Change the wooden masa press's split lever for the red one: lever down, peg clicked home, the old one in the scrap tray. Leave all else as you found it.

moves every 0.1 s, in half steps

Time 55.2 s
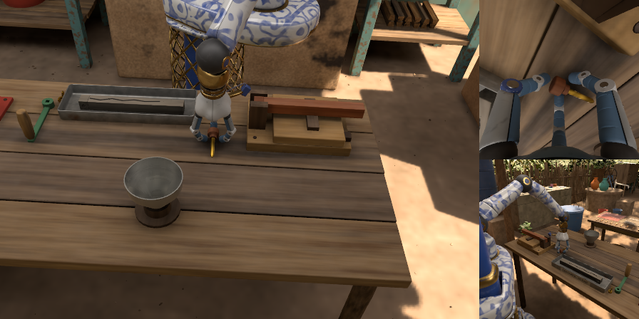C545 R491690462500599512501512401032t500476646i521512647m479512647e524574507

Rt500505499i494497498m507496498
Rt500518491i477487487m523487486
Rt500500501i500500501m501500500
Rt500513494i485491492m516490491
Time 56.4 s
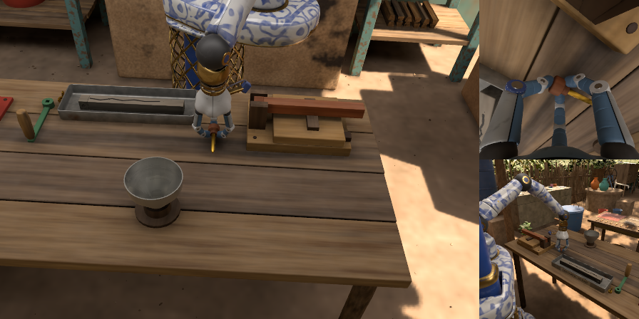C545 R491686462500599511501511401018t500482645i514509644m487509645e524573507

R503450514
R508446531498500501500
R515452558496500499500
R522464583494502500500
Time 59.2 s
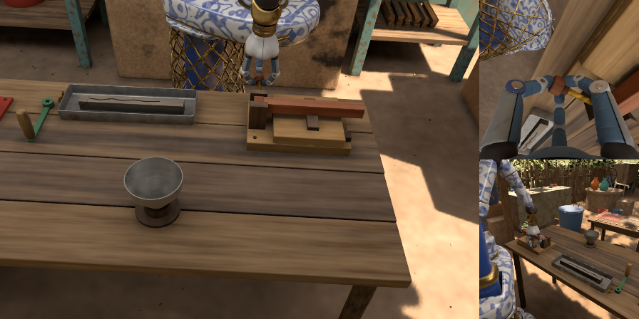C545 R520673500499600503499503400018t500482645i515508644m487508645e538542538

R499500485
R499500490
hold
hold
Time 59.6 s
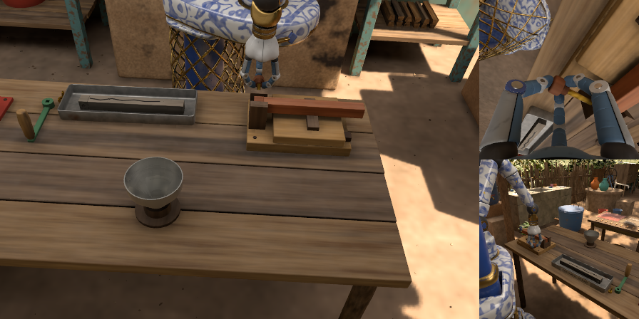C545 R520673498499600502498502400018t500482645i514508644m487508645e538543537

hold
R501498496
R501498491i469477472m530476472
R499500485
R498500482
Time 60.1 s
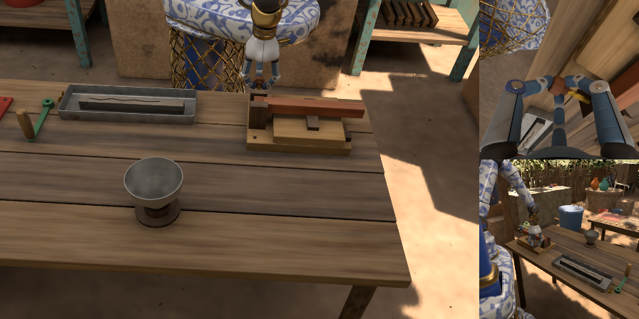C545 R520673496499600503498503400018t500482645i514508644m487508645e538543536

R499498484
R501498489
R501500496
hold
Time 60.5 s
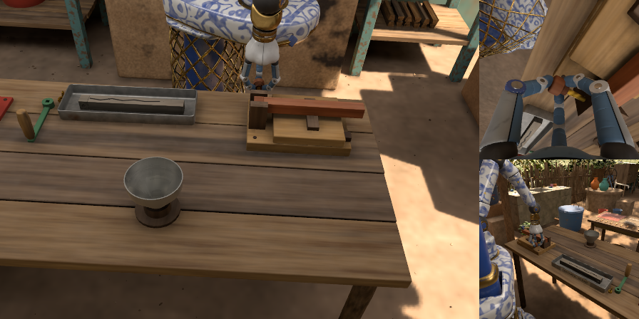C545 R520673494499600503498503400018t500482645i514508644m487508645e539544535

hold
hold
R499498492
R498498482
R499498471e511512488
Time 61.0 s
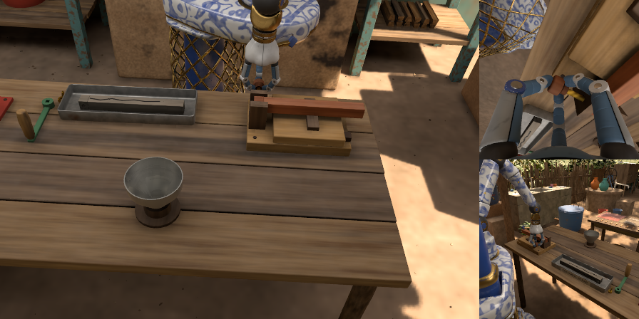C545 R520673493499600503498503400018t500481645i514507644m487507645e539545534

R501498464t500533477m530477473
R499498465t500534477i470478473
R497498465i464483468m537483466
R498498475t500539474i462482464m539482462
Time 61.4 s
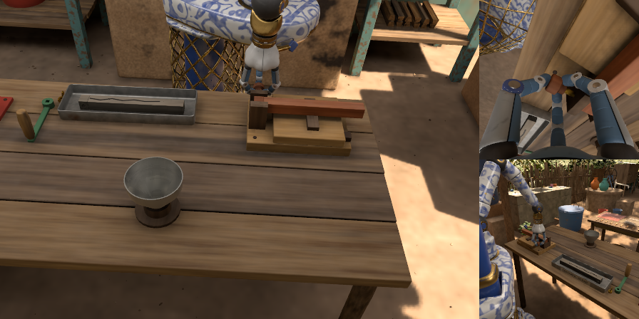C545 R519674488499600504498504400018t500477646i514504644m487504644e540547531

Rt500540473i462482463m539481461
Ri462481462
hold
R499496492t500531482i468484474m532483473
R499496498t500511495i488494493m513493493
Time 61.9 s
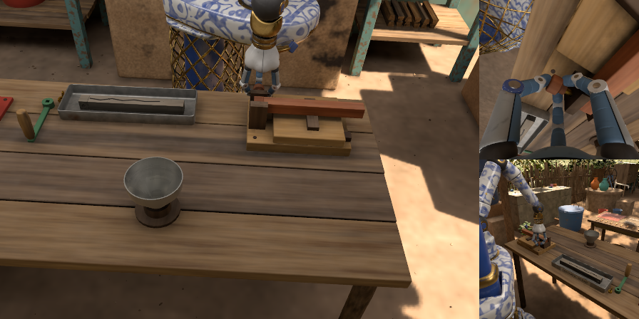C545 R519674487499600503498503400018t500478646i514505644m487504644e540547531

R500496506t500499500i500500501m500500501
Rt500499500i501500500m499500500
Rt500498500i501500499m499500499
R501500504t500498500i501500499m499500499
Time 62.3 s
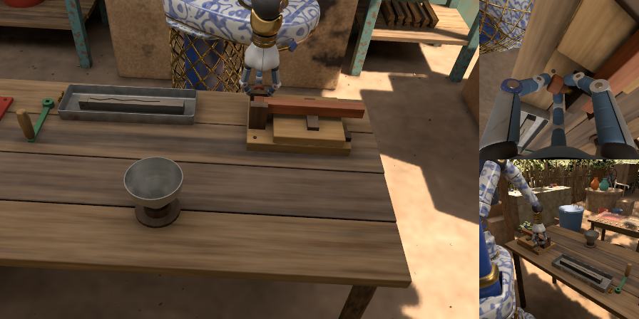C545 R519673488499600502498502400024t500476646i517507645m484507645e540547532

Rt500494500i506503499m494503499
Ri508506501m490506500
Rt500497500i509507501m489507500
R501498508i505505502m494505502
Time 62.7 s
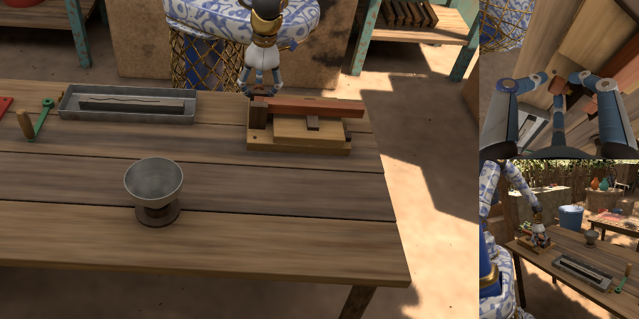C545 R520673488499600502498502400041t500471646i524513645m475513645e540546532

R501496521i502502501m498503501
R503494533497502499500m501501501
R503494539497502499500
R501494535
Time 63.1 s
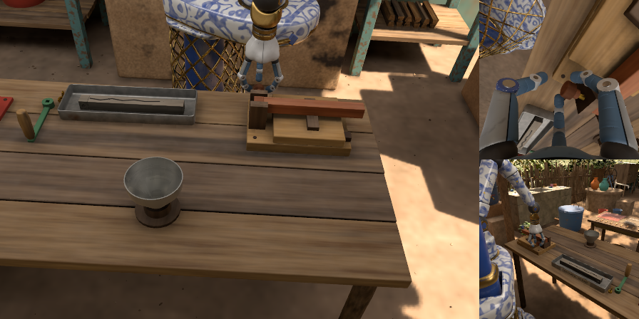C545 R520672495500600501497501400043t500471646i525514646m475515647e539543536

R501494527498500501500
R501496515
hold
R500500500
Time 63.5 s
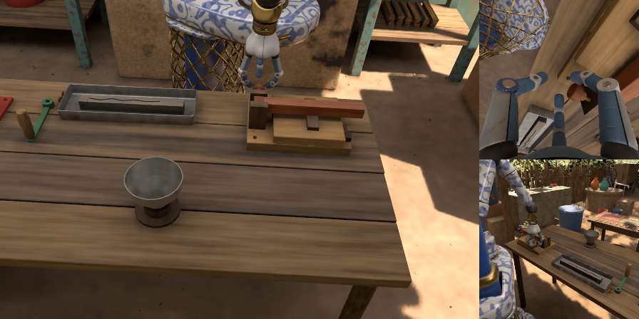C545 R520672498500600500497500400042t500471646i525514646m475514647e538541539

hold
Rt500502500i498499500m502499500
Rt500507500i493497500m507496500
R499500498t500511500i490495500m510494500
R499500496t500511500i490495500m510494500
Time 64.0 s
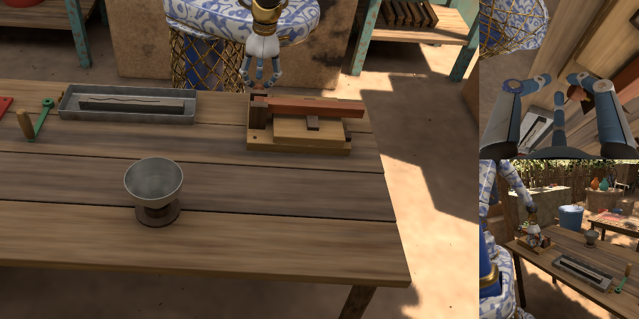C545 R520672498500600500497500400027t500479646i519511646m482511647e538542539

Rt500511500i490494500m509495500
R501500497t500509496i487492494m514492493
R501500497t500500501i499499500m502499500
Rt500503499i496497498m505497498
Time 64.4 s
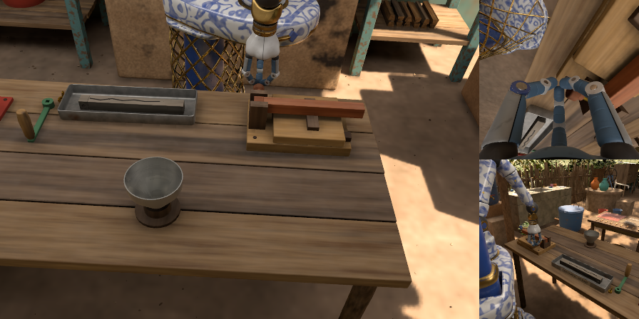C545 R520672497500600500497500400007t500487645i509505644m491505644e539542539

R499500498t500516492i481489487m519489487
Rt500500501i501501502m498501502
R501500496t500505498i493497497m507496496
R500498494t500500501i499500500m502500500
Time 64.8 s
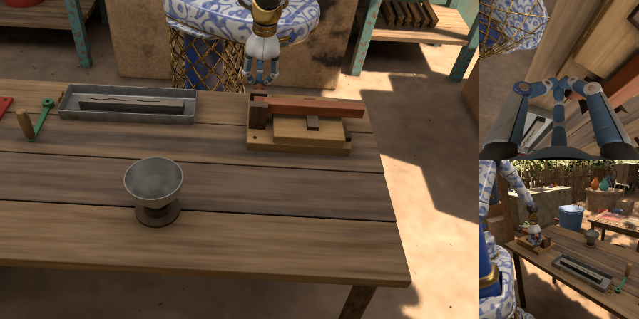C545 R520672496500600500497500400000t500491645i507503644m494503644e539542538

R499498490t500497502i504503502m496503502
R499500485
R500500481
R499500479
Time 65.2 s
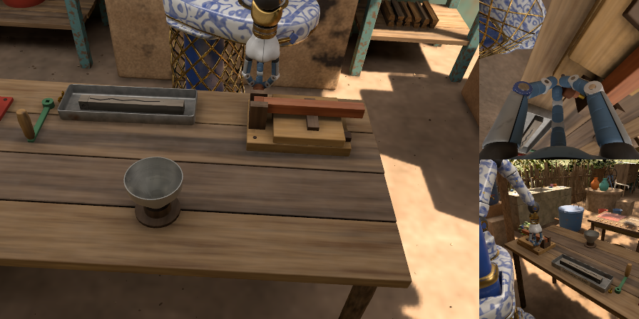C545 R520672494500600501497501400006t500488647i510502645m490501645e539543537

R498500475i501504502m498506502
R499500471i501506502m497507503
R500500468i502507503m497511504
R499500471i503508503m497513504
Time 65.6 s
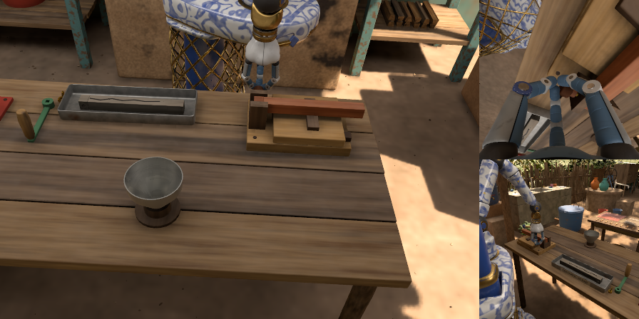C545 R520672490500600501497501400007t500487647i510499645m489498645e540544535

R499500477m498514504
Ri503510504m498516504
R499500485497500499500i502514504m497517504
Ri502515503m497519504
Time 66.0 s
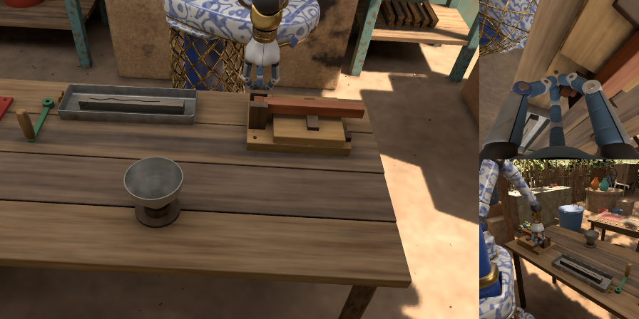C545 R520671490500600501497501400008t500487647i512500646m489498645e539545534

Ri501516503m497520505
Rt500498499i503517502m495522504
R501500489t500493500i510519503m489527504
R500500494t500487500i516523502m482531502
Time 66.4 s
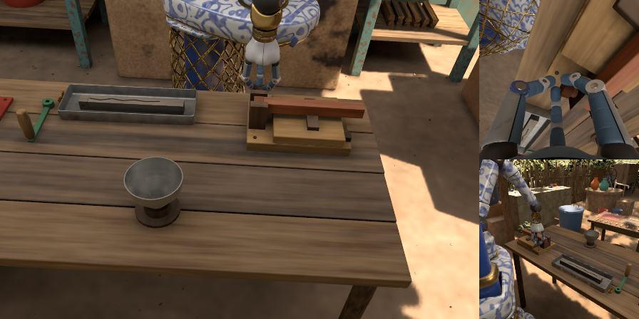C545 R520671490500600501497501400018t500483647i517508647m486501645e539545535

R499498504t500484500i521527500m476535501
R499494517t500483500i519517497m472535498
R503480527t500486500i510502499m484511498
R501464523i503494500m497493500
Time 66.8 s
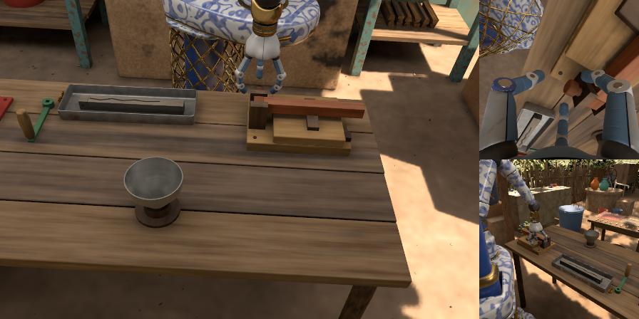C545 R520669493500600500497500400074t500463647i536526646m459534645e538542538

R501450510i499492500m506487501
R502438499i498495500m506488501
R504430492m504493500
R503428489
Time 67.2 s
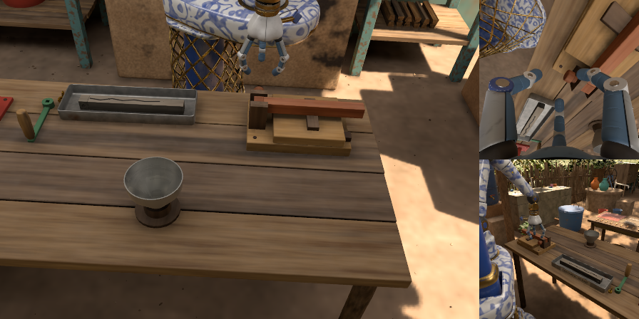C545 R521655493500600499497499400063t500461647i534520646m465520647e537536548

R504432486
R502440487
R503454491
R502470493
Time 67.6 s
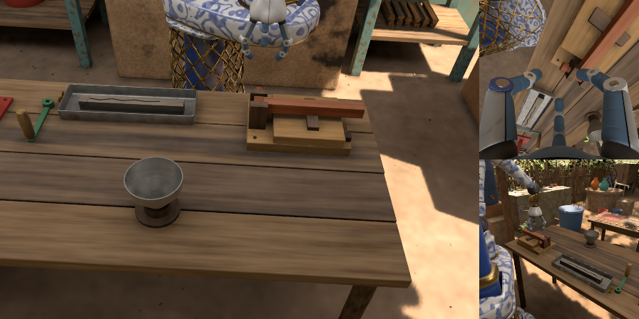C545 R521644491500600500497500400063t500461647i534520646m466520646e535533555

hold
R500496500
hold
R500500500
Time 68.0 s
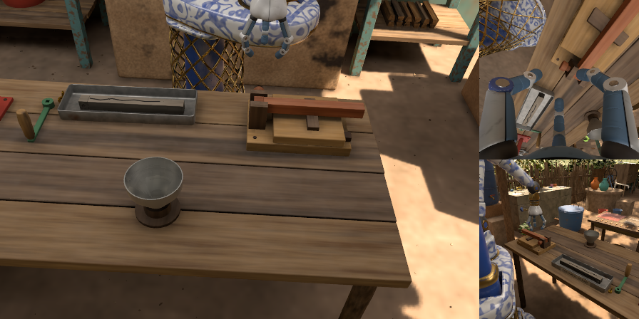C545 R521643491500600500497500400063t500461647i534520646m466520646e534533556

hold
hold
hold
hold
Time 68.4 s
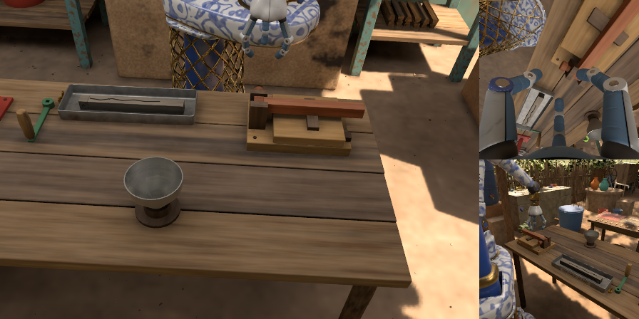C545 R521643491500600500497500400063t500461647i534520646m466520646e534533556

hold
hold
hold
hold
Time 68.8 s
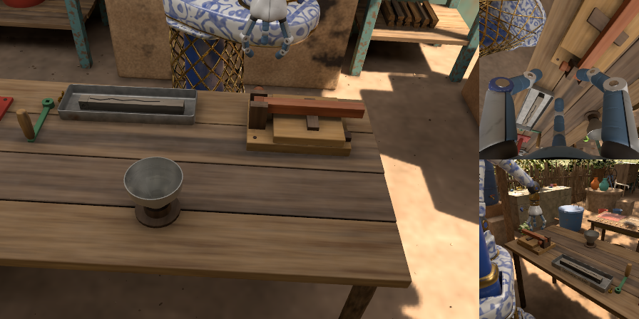C545 R521643491500600500497500400063t500461647i534520646m466520646e534533556

done
